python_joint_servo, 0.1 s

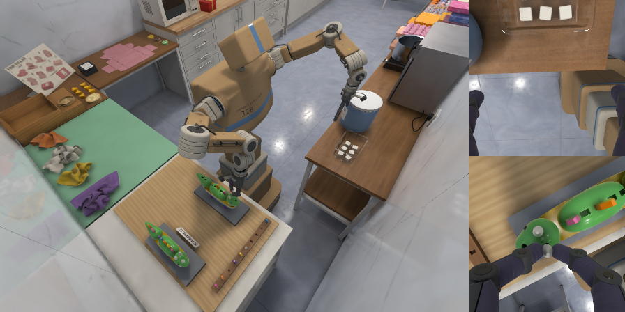R joints 131 44 -137 132 -75 15 16, 263 -381 999, -14 -22 -97, -86 51 1, 6, tips 0 -11 146, 0 12 146. L joints 123 38 -126 88 -76 25 -135, 431 358 1042, 0 0 -100, 0 -100 0, 126, tips 0 75 146, 0 -74 147. Torso joints 545. Base. Camera 642 -726 1915, -44 44 -79, 76 64 -7
right.servo_j([2.291, 0.769, -2.384, 2.308, -1.301, 0.270, 0.286])
right.gripper.move(0.006)
right.move_thumb(0.000, -0.011, 0.146)
right.move_index(0.000, 0.012, 0.146)
left.servo_j([2.151, 0.663, -2.207, 1.542, -1.319, 0.444, -2.348])
left.gripper.move(0.126)
left.move_thumb(0.000, 0.075, 0.146)
left.move_index(0.000, -0.074, 0.147)
torso.move(0.545)
base.move(0.000, 0.000, 0.000)

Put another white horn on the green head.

right.servo_j([2.273, 0.769, -2.386, 2.305, -1.295, 0.252, 0.287])
right.gripper.move(0.000)
right.move_thumb(0.000, 0.001, 0.140)
right.move_index(0.000, -0.007, 0.137)
base.move(0.000, 0.000, 0.001)
